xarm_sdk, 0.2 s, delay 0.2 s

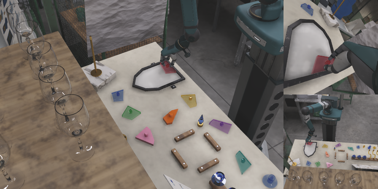R 399 -228 36, -1 -2 -100, 83 -56 0, 12, tips 15 28 125, 15 66 126, 6 44 64. Camera 989 911 1151, -24 -64 -73, -93 37 -1
arm.set_servo_cartesian([399.0, -228.4, 35.6, 179.9, 1.2, 55.7])
arm.set_gripper_position(109)
arm.move_thumb(15.3, 27.6, 124.6)
arm.move_index(14.9, 65.5, 126.0)
arm.move_middle(6.1, 44.4, 64.4)

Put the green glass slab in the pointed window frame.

arm.set_servo_cartesian([406.3, -223.3, 55.5, 179.8, 0.1, 55.7])
arm.set_gripper_position(145)
arm.move_thumb(15.3, 24.6, 124.6)
arm.move_index(14.8, 68.4, 125.0)
arm.move_middle(6.1, 42.1, 70.1)
